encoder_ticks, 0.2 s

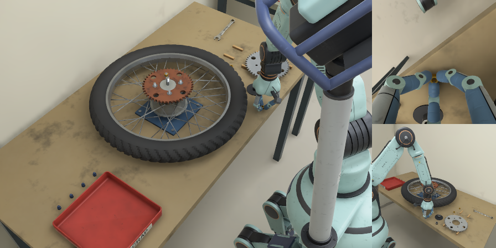R joints 28 22 130 14 20 -68, 295 -177 14, 0 -1 -100, 89 45 0, 8, tips 0 -12 146, 11 6 146, -10 6 146. Torso joints 194. Base. Camera -168 777 1083, 44 -49 -75, -76 -66 -1
2368,2296,3522,2212,2270,1275,8,0,-12,146,11,6,146,-10,6,146,194,0,0,2048

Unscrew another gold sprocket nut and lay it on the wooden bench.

2367,2301,3521,2215,2269,1271,0,0,-12,146,11,7,145,-9,5,146,194,0,0,2048
